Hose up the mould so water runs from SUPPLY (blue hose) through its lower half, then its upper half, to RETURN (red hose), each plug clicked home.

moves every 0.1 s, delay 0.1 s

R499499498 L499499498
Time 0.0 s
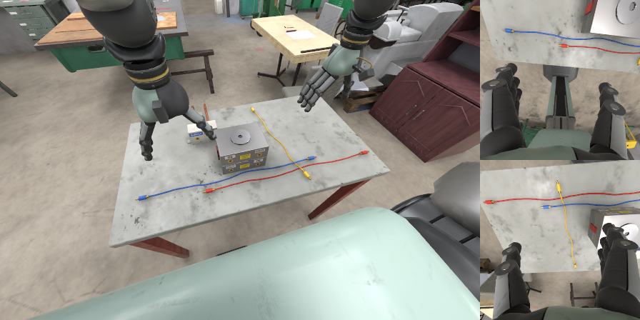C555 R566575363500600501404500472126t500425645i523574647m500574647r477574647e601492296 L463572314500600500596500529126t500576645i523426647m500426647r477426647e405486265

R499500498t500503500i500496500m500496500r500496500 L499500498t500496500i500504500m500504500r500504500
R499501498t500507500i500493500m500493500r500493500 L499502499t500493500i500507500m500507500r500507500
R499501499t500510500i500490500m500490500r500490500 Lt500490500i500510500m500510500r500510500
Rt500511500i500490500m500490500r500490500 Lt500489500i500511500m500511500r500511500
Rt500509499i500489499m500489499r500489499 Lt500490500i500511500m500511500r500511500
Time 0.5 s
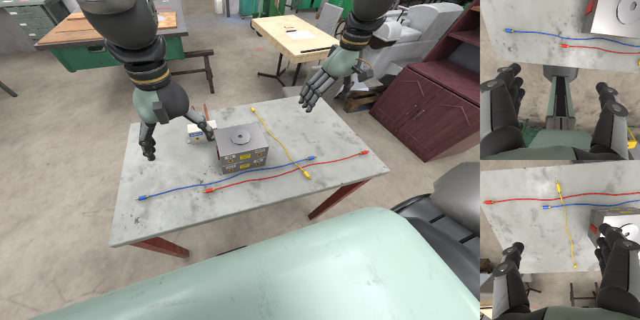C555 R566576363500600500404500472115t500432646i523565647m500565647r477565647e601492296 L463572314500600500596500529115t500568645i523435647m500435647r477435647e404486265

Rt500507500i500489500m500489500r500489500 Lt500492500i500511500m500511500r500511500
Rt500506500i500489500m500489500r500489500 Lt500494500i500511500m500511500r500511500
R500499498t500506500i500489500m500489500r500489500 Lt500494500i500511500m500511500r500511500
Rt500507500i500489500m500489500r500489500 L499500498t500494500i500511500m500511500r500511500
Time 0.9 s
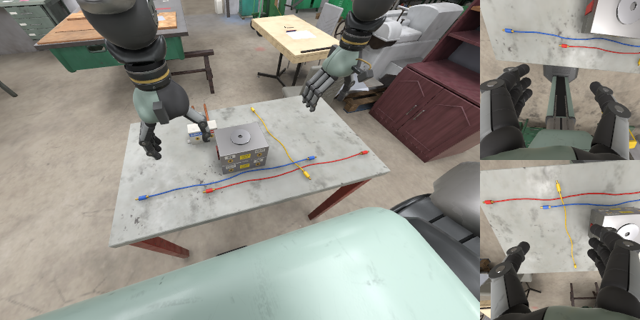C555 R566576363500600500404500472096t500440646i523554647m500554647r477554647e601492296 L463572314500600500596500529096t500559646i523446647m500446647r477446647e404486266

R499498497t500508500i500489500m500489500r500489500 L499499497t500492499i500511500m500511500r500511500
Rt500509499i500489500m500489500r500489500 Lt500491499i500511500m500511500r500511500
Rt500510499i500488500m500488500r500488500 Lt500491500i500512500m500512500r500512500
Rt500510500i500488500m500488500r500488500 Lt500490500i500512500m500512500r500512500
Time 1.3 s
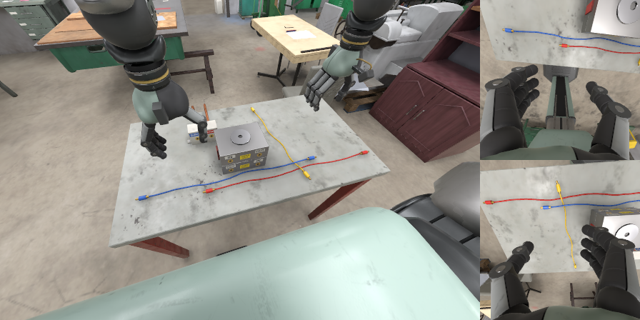C555 R566576362500600500404500472076t500447646i523541647m500541647r477541647e601492295 L463572313500600500596500529076t500552645i523459647m500459647r477459647e404486265

Rt500510500i500488500m500488500r500488500 Lt500490500i500512500m500512500r500512500
Rt500510500i500488500m500488500r500488500 Lt500490500i500512500m500512500r500512500
R500499498t500510500i500494500m500494500r500494500 Lt500490500i500506500m500506500r500506500
Rt500511500i500495500m500495500r500495500 Lt500489500i500506500m500506500r500506500
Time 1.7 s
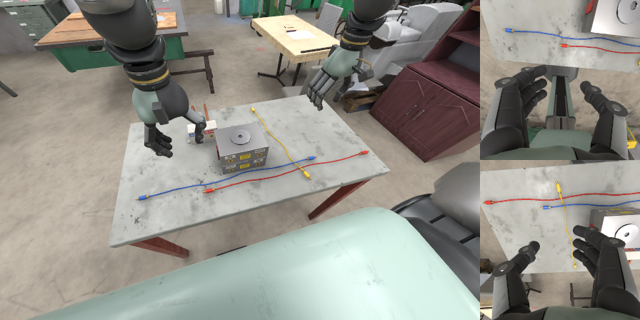C555 R566576362500600500404500472049t500459645i523526647m500526647r477526647e601492295 L463572313500600500596500529049t500541645i523474647m500474647r477474647e404486265

Rt500512500 Lt500488500
R499497498t500512500 L499498498t500488500
R499492499t500505499i500496499m500496499r500496499e498493502 L499493498t500495499i500504499m500504499r500504499e500494501
R499485499t500516495i500490497m500490497r500490497e498486502 L499486498t500484495i500509497m500509497r500509497e500486501
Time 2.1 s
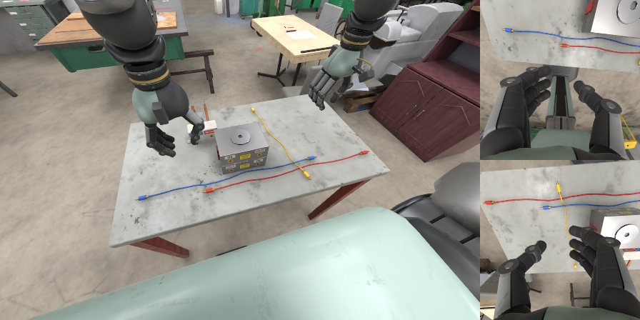C555 R566576362500600500404500472035t500470645i523523647m500523647r477523647e601492295 L463572313500600499596500529035t500530645i523478647m500478647r477478647e404486265

R499480498t500502500i500499500m500499500r500499500e498481502 L499480498t500497500i500499500m500499500r500499500e500481501
R499475498t500504499i500499500m500499500r500499500e497478501 L499475498t500496499i500500499m500500499r500500499e501479500
R499473498t500498501i500505501m500505501r500505501e497477501 L499473499t500502501i500495501m500495501r500495501e502478499
R499476498t500499501e498479502 L499477499t500501501e501479500
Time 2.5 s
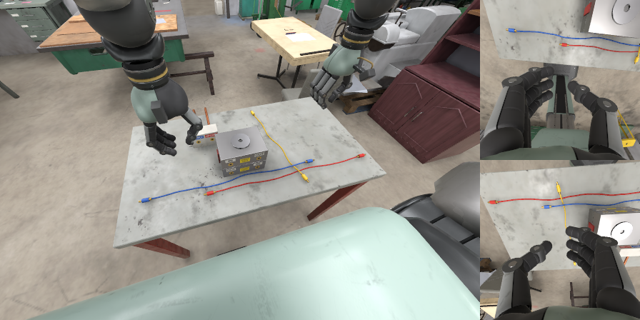C555 R566575362500600500404500472024t500477644i523519646m500519646r477519646e601491295 L463571313500600500596500529024t500522644i523481646m500481646r477481646e404486265

R499479498e498480502 L499480498i500498501m500498501r500498501e501480502
R499480499e498480502 L500480498e501480502
R499479499e498480502 L500479499e501480501
R499479498e498480502 L499479499e500480501
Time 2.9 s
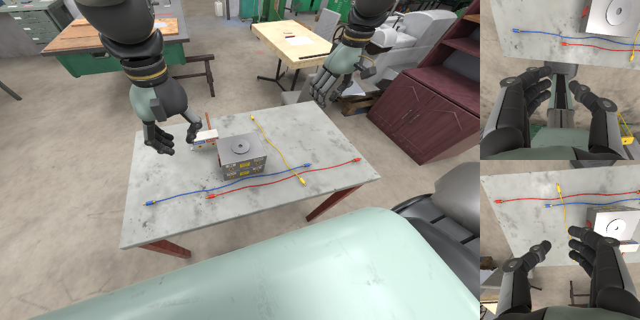C555 R566574362500600500404500472028t500476645i523522646m500522646r477522646e600490295 L463570313500600500596500529028t500524645i523478647m500478647r477478647e405484264

R499479498e499480502 L499479498e500480501
R499478498e498480502 L499479498e500480501
R499479498e498480502 L499480498e500481502
R499480498e498480502 L499480498e500481502
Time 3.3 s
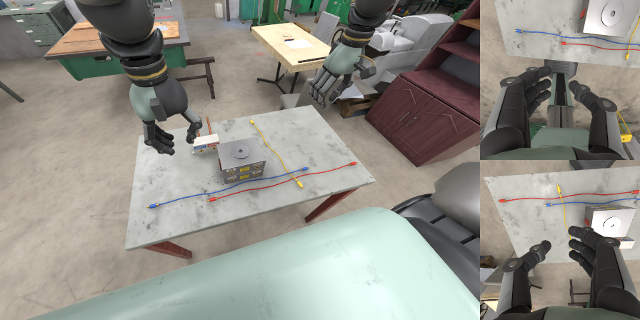C555 R566574362500600500404500472028t500476645i523522646m500522646r477522646e601491295 L463570313500600500596500529028t500524645i523478647m500478647r477478647e404485264

R499481498e499481502 L499481498e500481502
R500481499e499481503 L499482499e500481502
R500486499e500483504 L499487498e500483504
R499492498 L499493498
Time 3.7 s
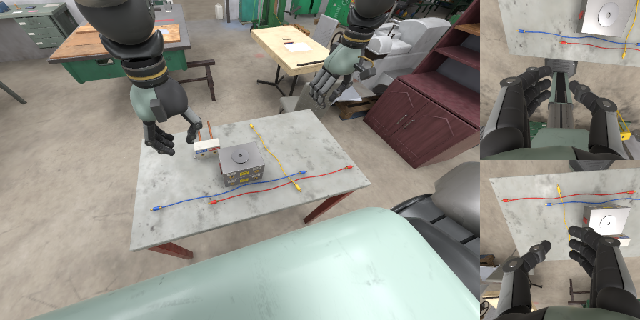C555 R566574362500600500404500472028t500476645i523522646m500522646r477522646e601492295 L463571313500600500596500529028t500524645i523478647m500478647r477478647e404486265

R499497498
hold
hold
hold
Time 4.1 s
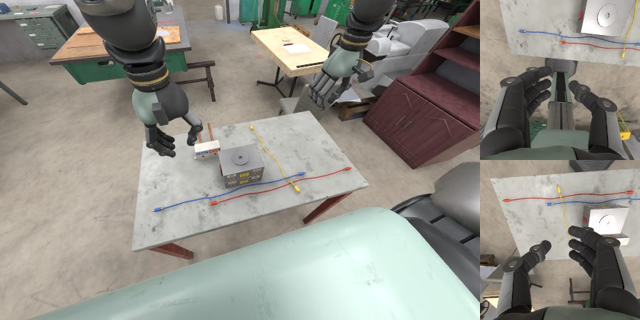C555 R566576362500600500404500472028t500476645i523522646m500522646r477522646e601492295 L463572313500600500596500529028t500524645i523478647m500478647r477478647e404486265

hold
B499495500
B497484499
B495470498
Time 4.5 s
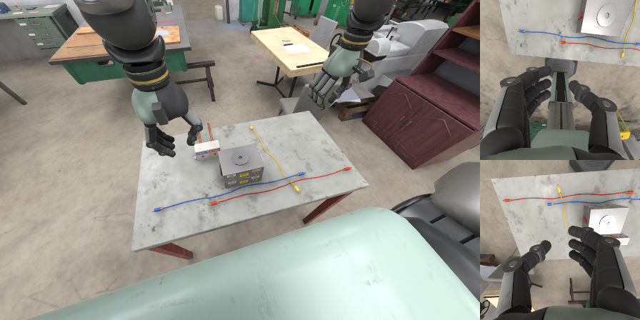C555 R566575362501600500404501472028t500476645i523522646m500522646r477522646e602492295 L463572313501600500596500529028t500524645i523478647m500478647r477478647e405486265

B494459498
L511498500 B493453498
B492451497
B493457498
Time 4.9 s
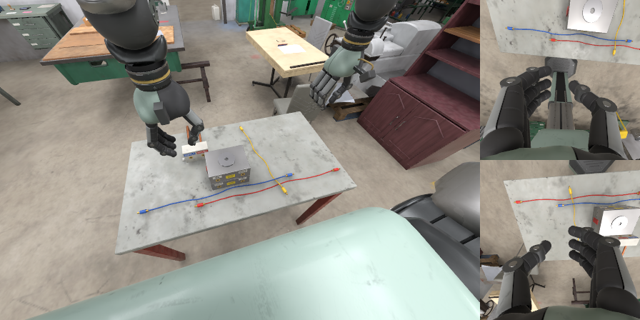C555 R566576362500600501404500472028t500476645i523522646m500522646r477522646e599492295 L463572313500600500596500529028t500524645i523478647m500478647r477478647e402486265

B494468498
B497482499
hold
hold
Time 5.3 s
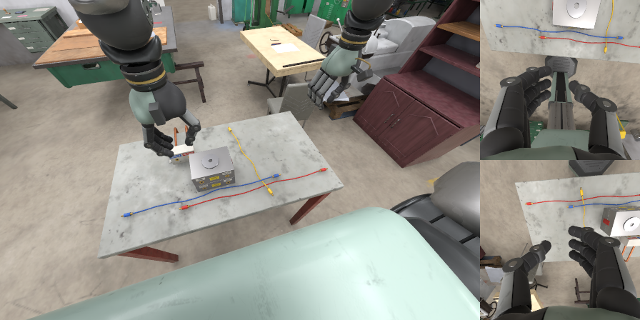C555 R564576362500600501404500472028t500476645i523522646m500522646r477522646e597491295 L461572313500600500596500529028t500524645i523478647m500478647r477478647e400486264

hold
hold
hold
hold
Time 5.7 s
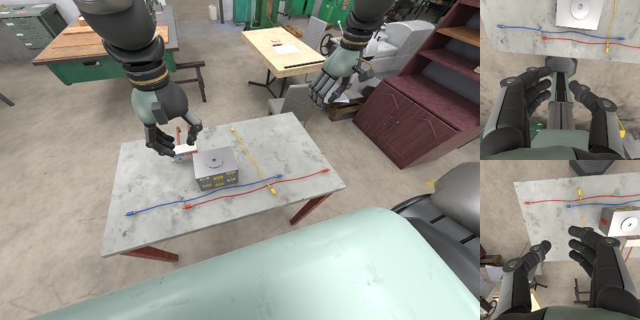C555 R566575362501600500404501472028t500476645i523522646m500522646r477522646e603492295 L463572313501600500596500529028t500524645i523478647m500478647r477478647e406486265

hold
hold
hold
hold
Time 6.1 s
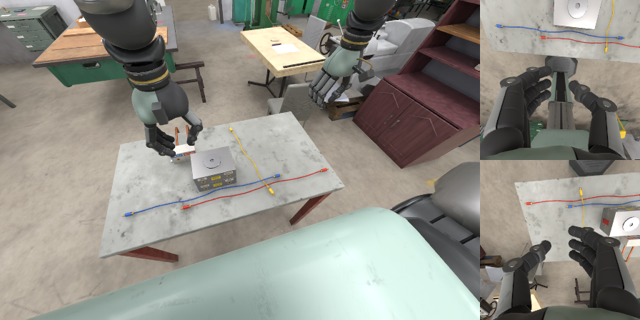C555 R565576362500600500404500472028t500476645i523522646m500522646r477522646e600492295 L462572313500600500596500529028t500524645i523478647m500478647r477478647e403486265

R499499498
R503500499
R504500500501500501500
R504500501502500502500
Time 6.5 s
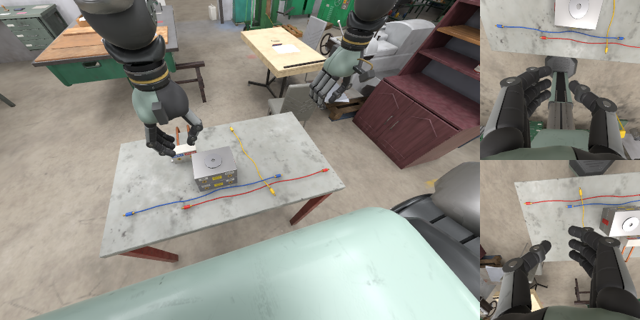C555 R566576362500600501404500472028t500476645i523522646m500522646r477522646e601492295 L463572313500600500596500529028t500524645i523478647m500478647r477478647e405486265

R504500501502500502500 L500499498
R505500502503500502500
R506501504504500503500e512511499
R508502505504499504500e515514499
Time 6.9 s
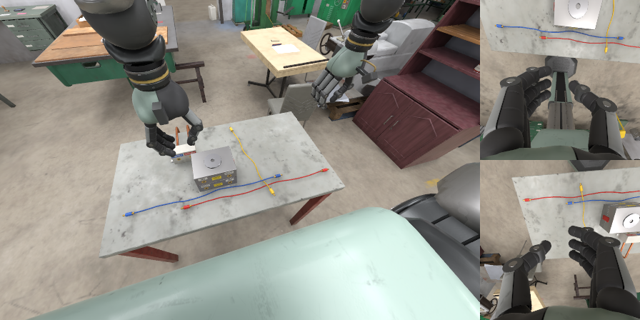C555 R568576364497600504404498472028t500476645i523522646m500522646r477522646e604494294 L463572313500600500596500529028t500524645i523478647m500478647r477478647e404486265

R511503505504499504500e516515498
R512504506505500504500e517516496
R512506507506500505500e519518495
R512506507506500505500e520521495
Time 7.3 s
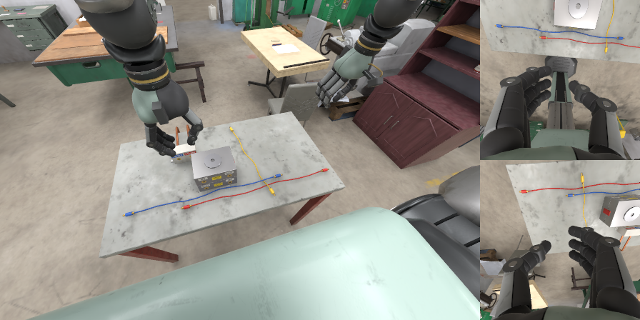C555 R573578368490599511404494471028t500476645i523522646m500522646r477522646e612500292 L463572313500600500596500529028t500524645i523478647m500478647r477478647e404486265

R512507508507500505500e520524495
R512509509508500506500e520527494
R512511509508501506500e520530493
R512513509508501506500e520534494
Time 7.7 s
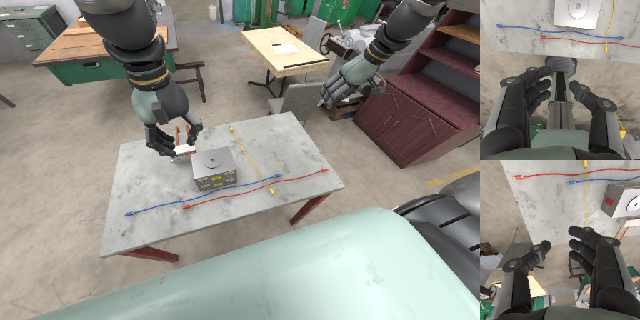C555 R580583373480595523405488470028t500476645i523522646m500522646r477522646e624515288 L463572313500600500596500529028t500524645i523478647m500478647r477478647e404486265

R511515509508501506500e519537494
R509516509508501506500e516539495
R507518510508501506500
R505518510509501506500
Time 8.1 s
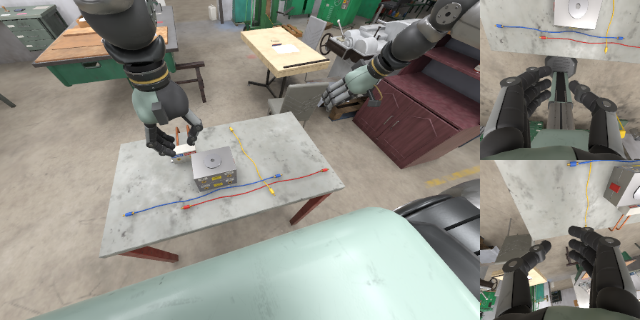C555 R584591378472590534406482470028t500476645i523522646m500522646r477522646e631532285 L463572313500600500596500529028t500524645i523478647m500478647r477478647e404486265

R503520510509501506500
R500523510508502506500
R497524511508502506500
R493525511508502506500e498552497
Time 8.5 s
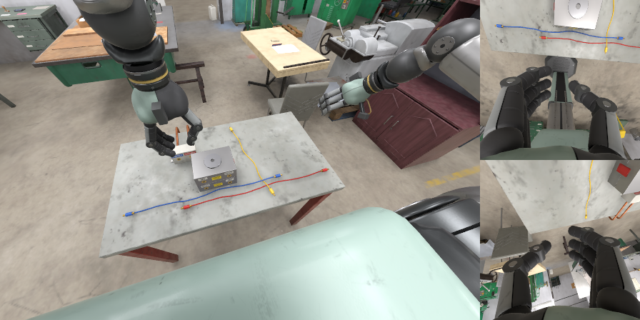C555 R585601384464582545408477469028t500476645i523522646m500522646r477522646e634554283 L463572313500600500596500529028t500524645i523478647m500478647r477478647e404486265

R490525511508503505500e493553500
R485526512507503505500e488553502
R481525512506503504500e484551503
R477526512506503504500e479552505
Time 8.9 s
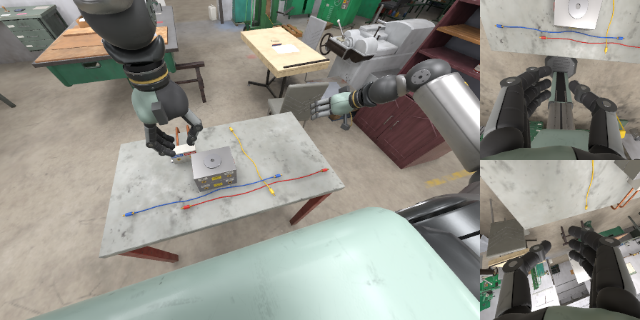C555 R580611389461575554408473470028t500476645i523522646m500522646r477522646e631572283 L463572313500600500596500529028t500524645i523478647m500478647r477478647e404486265

R472524511506502504500e475550506
R467523510505502504500e470548507
R463520510504502504500e466545509
R458518510503501503500e462542511
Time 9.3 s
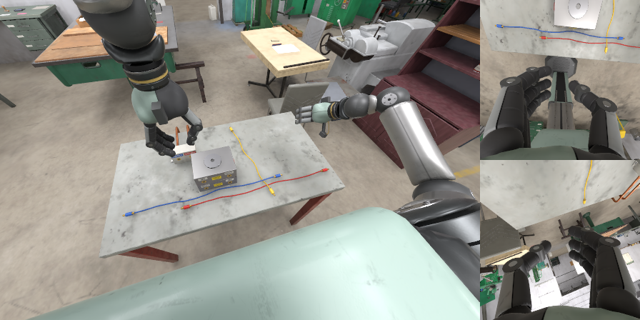C555 R568622395458568560409470471028t500476645i523522646m500522646r477522646e621594285 L463572313500600500596500529028t500524645i523478647m500478647r477478647e404486265

R455515509503500503500e459538511
R452511507503500503500e457534510
R449508505502500503500e455530510
R447504504502499502500e454526511
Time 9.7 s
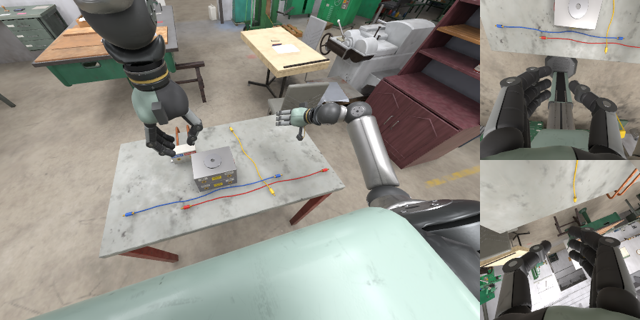C555 R548629399455564563411466470028t500476645i523522646m500522646r477522646e603611289 L463572313500600500596500529028t500524645i523478647m500478647r477478647e404486265

R447501503502499502500e453522511
R446500502501499501500e452518511
R446499500500499499500e451513512
R446498499499499496500e450508513
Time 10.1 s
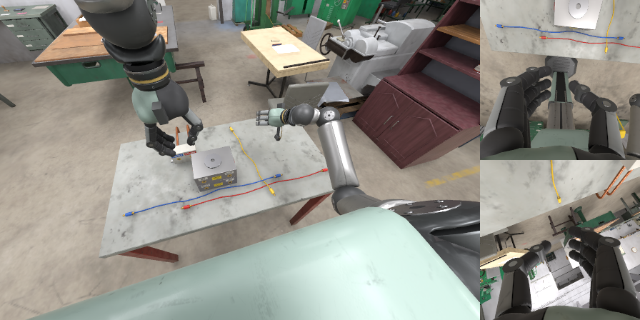C555 R525630401453562563412465468028t500476645i523522646m500522646r477522646e583621293 L463572313500600500596500529028t500524645i523478647m500478647r477478647e404486265

R449498498498500493500e452503514
R453496496497501491500e455499514
R459494494498501490500e459497513
R464492493499500490500e463495512
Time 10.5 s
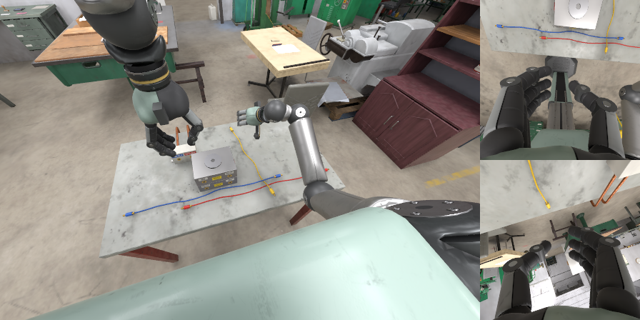C555 R504630400460569560408474470028t500476645i523522646m500522646r477522646e563623299 L463572313500600500596500529028t500524645i523478647m500478647r477478647e405486265

R467490492499500490500e466493511
R471488492499500491500e469491510
R473487492500500492500e472490508
R476486492500500492500
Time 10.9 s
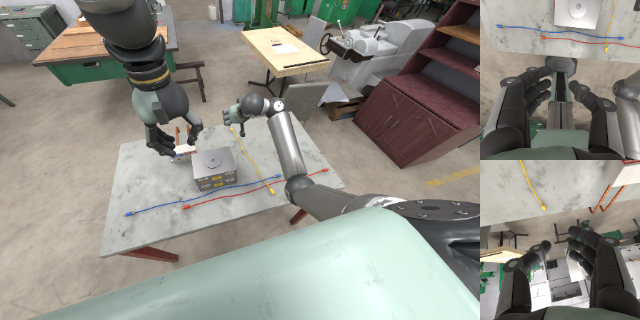C555 R490626398470575559406487470028t500476645i523522646m500522646r477522646e547620303 L463572313500600500596500529028t500524645i523478647m500478647r477478647e405486265

R480486492500500493500
R483487492501499494500
R486488493501499494500
R489490494501500495500
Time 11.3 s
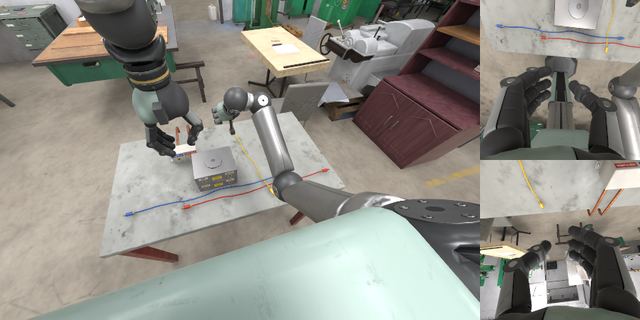C555 R482621395478577559405497469028t500476645i523522646m500522646r477522646e537617305 L463572313500600500596500529028t500524645i523478647m500478647r477478647e405486265

R492491494501500497500
R495494495500500498500
R497496497
hold
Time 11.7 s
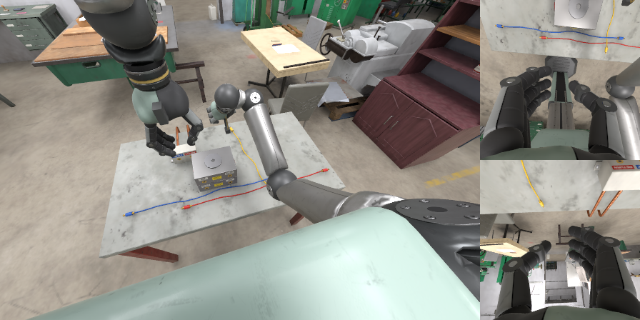C555 R478618393481578560405501469028t500476645i523522646m500522646r477522646e532615305 L463572313500600500596500529028t500524645i523478647m500478647r477478647e405486265

hold
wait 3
R502498499
hold
hold
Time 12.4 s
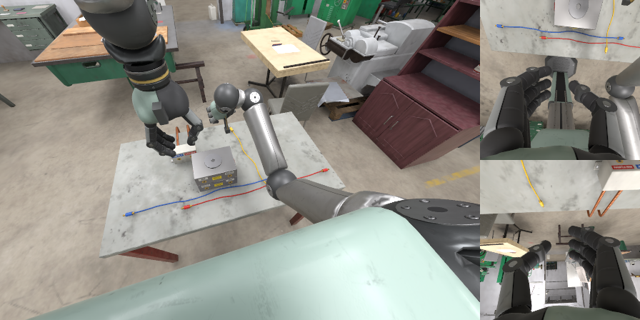C555 R478618393481578560405501469028t500476645i523522646m500522646r477522646e532615306 L463572313500600500596500529028t500524645i523478647m500478647r477478647e405486265

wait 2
L502500499
L505500500500499498500
L509499501500498496500
L513498502500497494500e494510509
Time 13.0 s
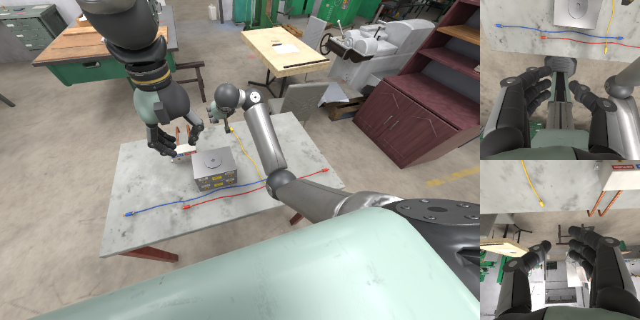C555 R478618394481578560405501469028t500476645i523522646m500522646r477522646e532615306 L464572313501600500596499529028t500524645i523478647m500478647r477478647e405486265

L516498504500496492500e491514511
L518497505500495491500e490516512
L521495505500494490500e489518512
L523493506500492487500e487521513
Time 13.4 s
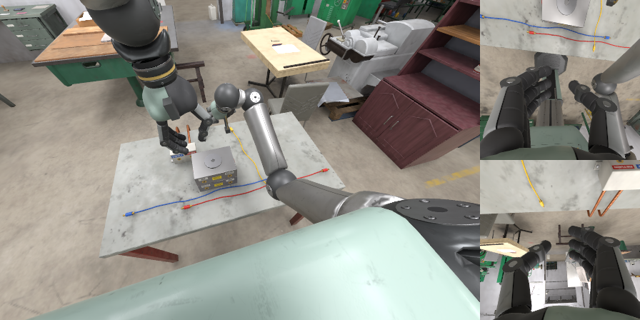C555 R478618394481578560405501469028t500476645i523522646m500522646r477522646e532615305 L471571315512599500593489535028t500524645i523478647m500478647r477478647e401491269

L523491508499491486500e485524513
L523488510498490484500e485528514
L523485511497488482500e484531513
L521481514495486481500e483534512
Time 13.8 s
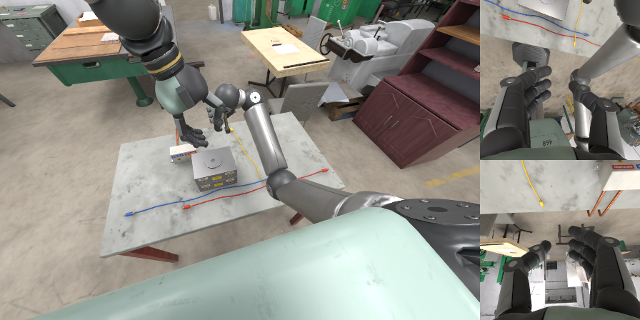C555 R478618393481578560405501469028t500476645i523522646m500522646r477522646e532615305 L482567320535594501581469549028t500524645i523478647m500478647r477478647e394504276

L517479516494484480500e482537511
L511477519493483479500e481540509
L505475523493481478500e481541506
L500478528493480479500e483543505
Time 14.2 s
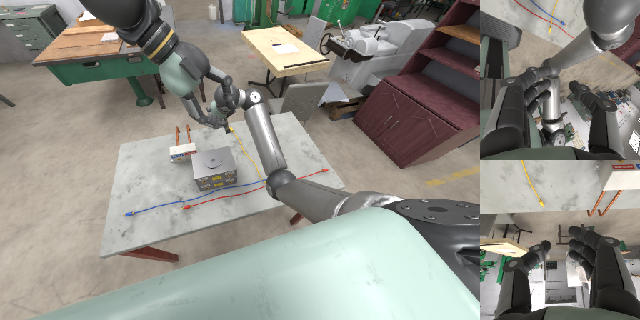C555 R478618393481578560405501469028t500476645i523522646m500522646r477522646e532615305 L489558327558581504558455567028t500524645i523478647m500478647r477478647e388516279

L494484536497481481500e486545505
L488494544504482485500e490545505
L483504552511481491500e493546505
L479512553515481497500e497544505
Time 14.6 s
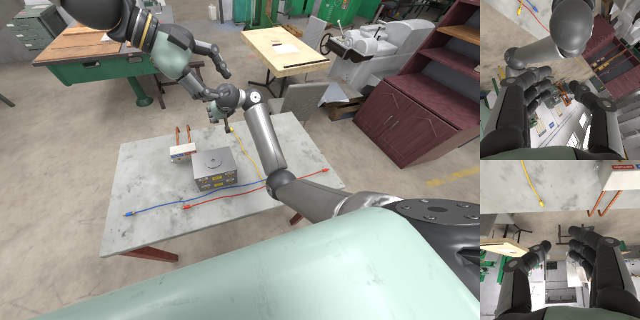C555 R478618393481578560405501469028t500476645i523522646m500522646r477522646e532615305 L487552344575562521522446581028t500524645i523478647m500478647r477478647e382535281

L475518550517482502500e501541504
L473521544518484508500e504536505
L475523536518487514500e508532506
L477523530518489519500e509527506
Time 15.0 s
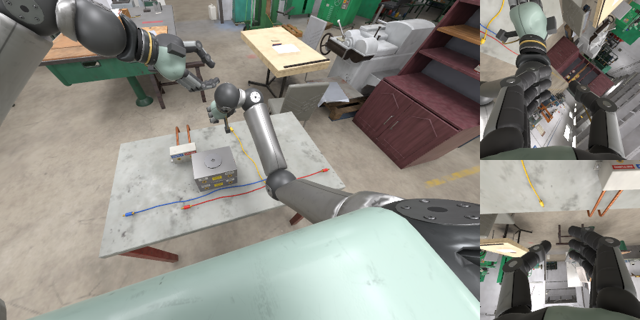C555 R478618393481578560405501469028t500476645i523522646m500522646r477522646e532615305 L475558366565555553503428570028t500524645i523478647m500478647r477478647e382552282

L480519526517490521500e513524508
L482514524514488518500e515523509
L483508526510483508500e519528509
L481504528504476494500e521533508
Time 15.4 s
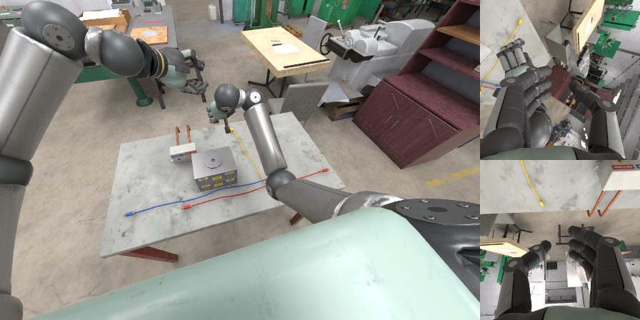C555 R478618393481578560405501469028t500476645i523522646m500522646r477522646e531615305 L463568381536553577513416552028t500524645i523478647m500478647r477478647e388566286

L477506530499469478500e525538506
L472513529495463467500e527540504
L467522525493460462500e529540502
L466531518492461462500e528538498
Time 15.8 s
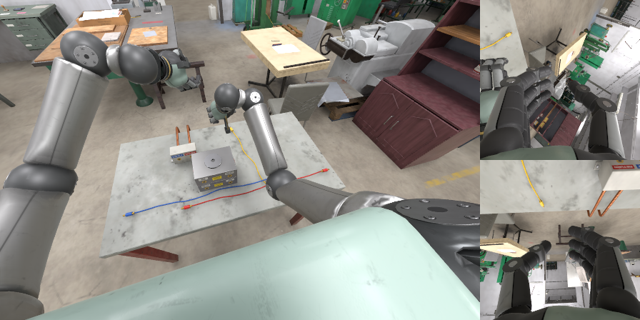C555 R478618393481578560405501469028t500476645i523522646m500522646r477522646e532615305 L453572393517548586467420551028t500524645i523478647m500478647r477478647e396579287

L467539510491463466500e526534496
L469544503490465469500e524529495
L473547497490468473500e522526494
L478545492490471477500
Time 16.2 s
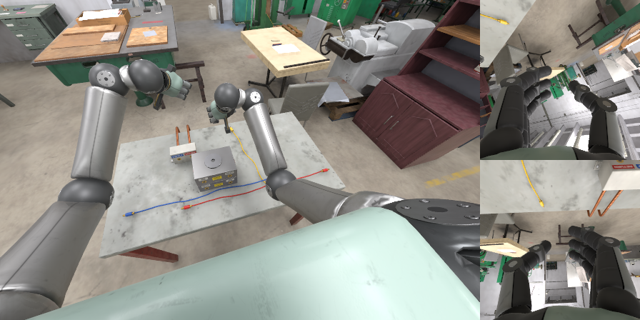C555 R478618393481578560405501469028t500476645i523522646m500522646r477522646e532615305 L437589399496558581412460524028t500524645i523478647m500478647r477478647e408594286

L481543489490474481500
L485540488491478485500
L489533488493482488500
L493526489494486491500
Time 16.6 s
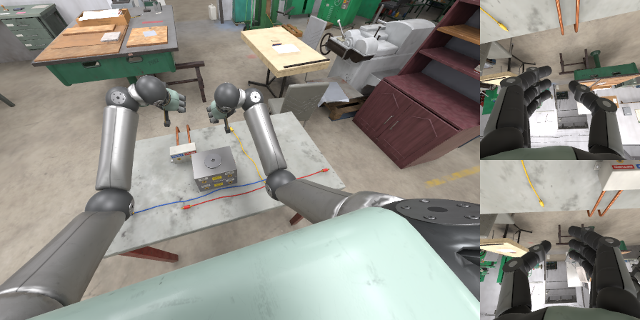C555 R478618393481578560405501469028t500476645i523522646m500522646r477522646e531615305 L427611394485573566401491487028t500524645i523478647m500478647r477478647e417605282

L496517492496490494500
L498509494498495497500
hold
L501498499500500500500
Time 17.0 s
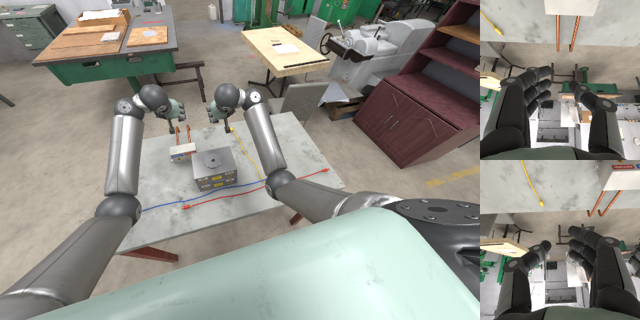C555 R478618393481578560405501469028t500476645i523522646m500522646r477522646e531615305 L425618391483578560403498475028t500524645i523478647m500478647r477478647e419607281

L501498499
hold
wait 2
L501498499
L502498499
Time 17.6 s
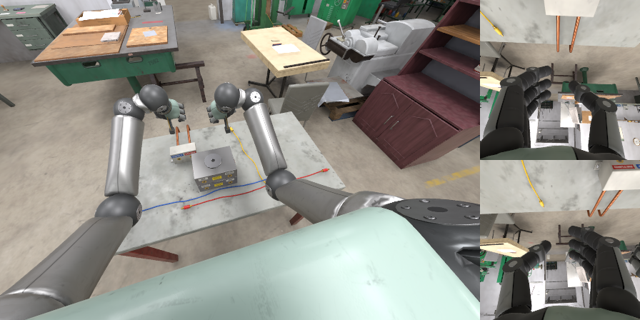C555 R478618393481578560405501469028t500476645i523522646m500522646r477522646e531615305 L425618391483578560403498475028t500524645i523478647m500478647r477478647e419607281

hold
hold
hold
R502493500498500499500 L501493498498500499500
R502491500495500499500 L501491497495500498500
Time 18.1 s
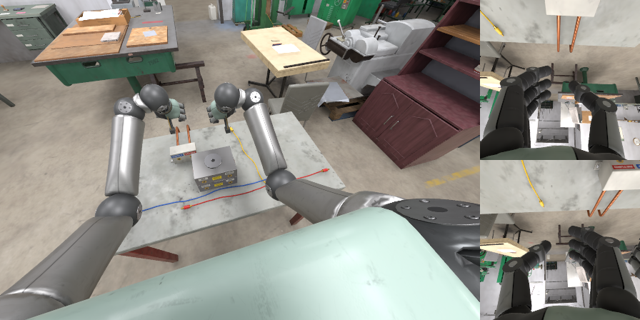C555 R478618393481578560405501469028t500476645i523522646m500522646r477522646e531615305 L425618391483578560403498475028t500524645i523478647m500478647r477478647e419607281

R503502500491499499500 L503501495491501496500
R505517500487499499500 L505516493488502494500
R505530502484498498500 L507528492486502493500
R505537504483498498500 L507534492484502492500
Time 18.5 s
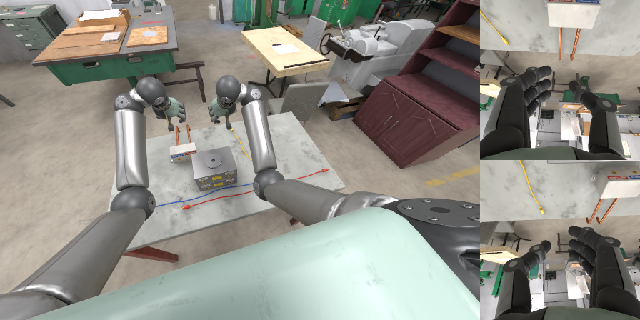C555 R480620394482586548405498467028t500476645i523522646m500522646r477522646e520611304 L427619390489586550403501477028t500524645i523478647m500478647r477478647e429605286

R506540506482498498500 L508539491483502492500
R505537508482498497500 L508540491483502492500
R503533507483498497500 L507536492485502492500
R502530506484499498500 L506530495486502493500
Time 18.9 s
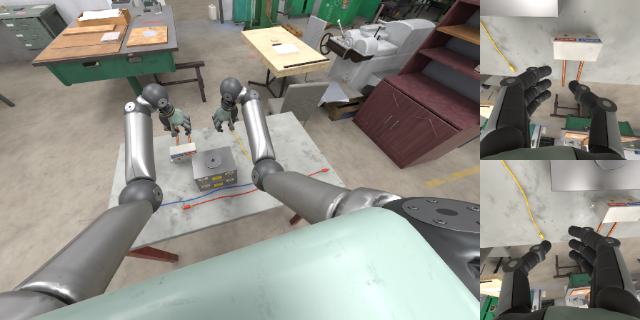C555 R481637396483596523407492465028t500476645i523522646m500522646r477522646e520605310 L430636386502596528403508479028t500524645i523478647m500478647r477478647e433601289

R500527504487499499500 L504525496488501494500
R500524502490499499500 L503521497491501496500
R501518500494500499500 L502516497494501497500
R502511499497500500500 L500510497497500498500
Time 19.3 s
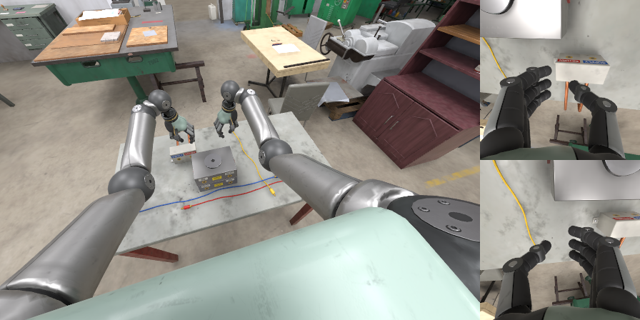C555 R481650398486599502407487466028t500476645i523522646m500522646r477522646e526595320 L432649384511599509403513479028t500524645i523478647m500478647r477478647e430592293

R501505497 L500505497499500499500
hold
R500499497
hold
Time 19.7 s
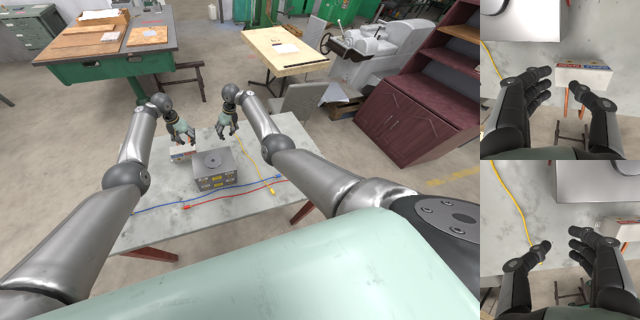C555 R481653398486599499407486466028t500476645i523522646m500522646r477522646e527593322 L432652384513599506403514479028t500524645i523478647m500478647r477478647e428590295

hold
hold
L501498497
R500498497 L501498496
hold
